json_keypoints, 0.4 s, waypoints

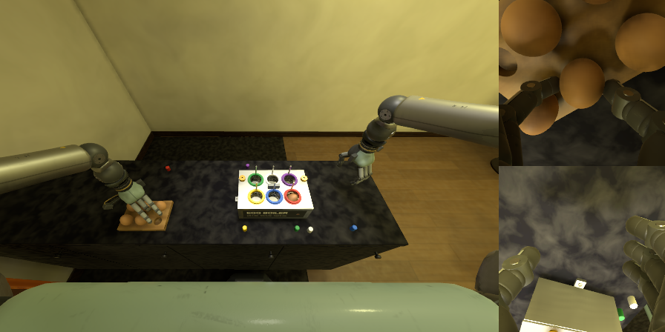R 558 -428 1030, 0 -2 -100, -90 -43 1, 77, tips 0 -49 145, 23 46 147, 0 46 147, -23 47 146. L 451 459 929, -4 -5 -100, 67 74 -7, 36, tips 0 28 145, 23 -90 139, 0 -26 146, -23 -92 138. Base. Head 0 52. Camera 131 1 1611, 62 0 -79, 0 -100 0
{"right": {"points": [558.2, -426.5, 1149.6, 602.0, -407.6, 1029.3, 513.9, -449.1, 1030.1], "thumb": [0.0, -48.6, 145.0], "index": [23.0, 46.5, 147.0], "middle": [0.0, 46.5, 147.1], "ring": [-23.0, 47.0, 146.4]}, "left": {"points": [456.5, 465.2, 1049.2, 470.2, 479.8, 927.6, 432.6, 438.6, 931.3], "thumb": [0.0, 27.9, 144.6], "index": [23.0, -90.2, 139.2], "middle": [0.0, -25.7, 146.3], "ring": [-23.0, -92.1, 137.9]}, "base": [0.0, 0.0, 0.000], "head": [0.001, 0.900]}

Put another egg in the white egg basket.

{"right": {"points": [558.1, -426.5, 1149.7, 602.2, -407.5, 1029.3, 513.5, -449.2, 1030.1], "thumb": [0.0, -49.3, 145.4], "index": [23.0, 46.8, 147.0], "middle": [0.0, 47.1, 147.1], "ring": [-23.0, 46.6, 146.8]}, "left": {"points": [457.3, 462.8, 1065.0, 466.0, 472.0, 943.9, 438.3, 441.6, 946.6], "thumb": [0.0, 19.2, 142.1], "index": [23.0, -90.3, 139.2], "middle": [0.0, -12.9, 142.5], "ring": [-23.0, -90.4, 139.2]}, "base": [0.0, 0.1, 0.000], "head": [-0.001, 0.900]}
